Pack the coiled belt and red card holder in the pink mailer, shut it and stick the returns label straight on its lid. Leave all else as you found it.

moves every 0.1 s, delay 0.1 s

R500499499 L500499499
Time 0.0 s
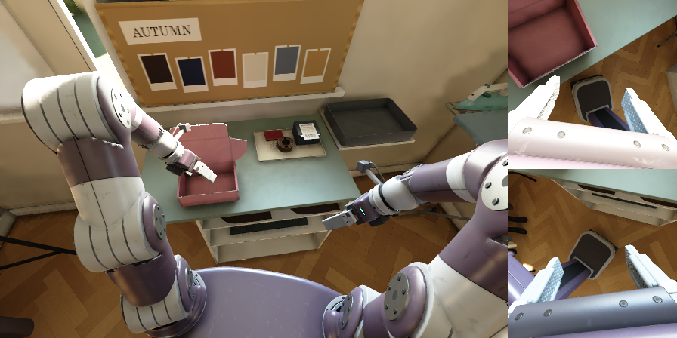C552 R559641316460590515578525557094e561537267 L458648356539591512582471451094e448545303 E509552

B501501497
B502502490
B504505480
B506508469
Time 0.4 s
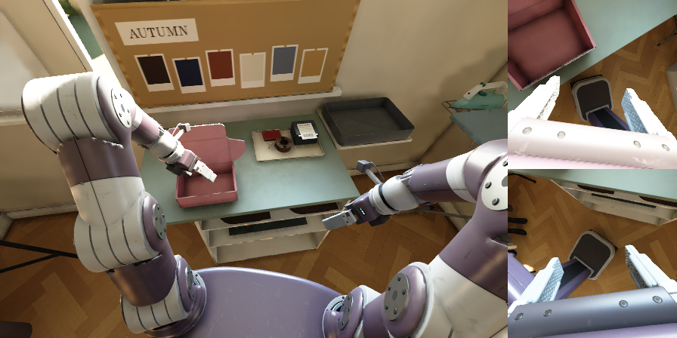C552 R559641316460590515578525557094e561537268 L458648356539591513582471451094e448545303 E509552

B509510460
B511511452
B513513444
B514515436
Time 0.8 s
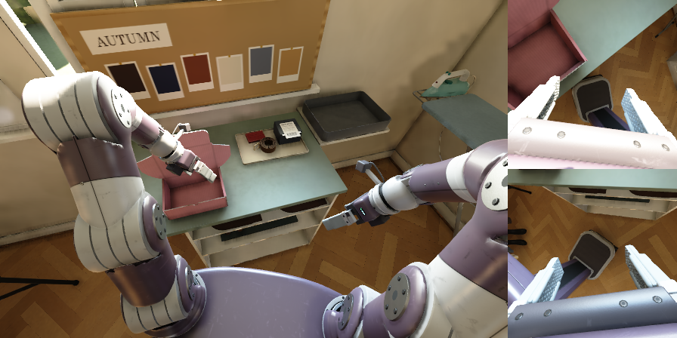C552 R559641316460590515578525557094e561537268 L458648356539591512582471451094e447545302 E509552

B515516430
B516517426
B517518423
B518519421
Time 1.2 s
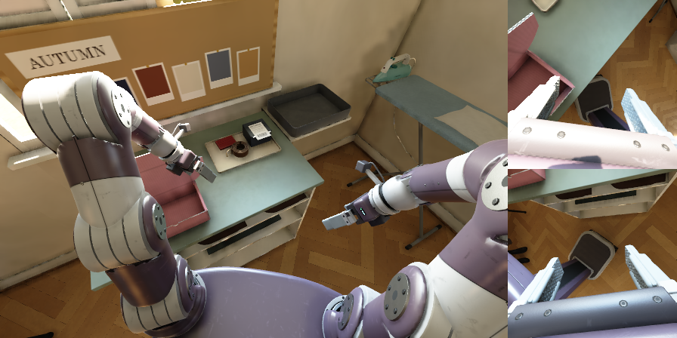C552 R559641316460590515578525557094e561537268 L458648356539591512582471451094e447545301 E509552

B518519420
B518518420
B518518423
B517517427
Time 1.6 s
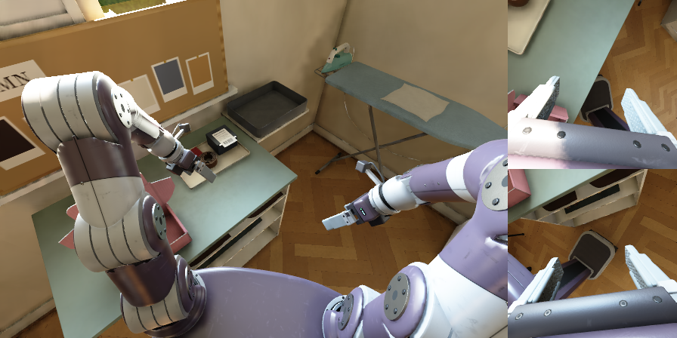C552 R559641316460590515578525557094e561537268 L458648356539591512582471451094e447545301 E509552

B515516431
B514515437
B512513444
B510511452
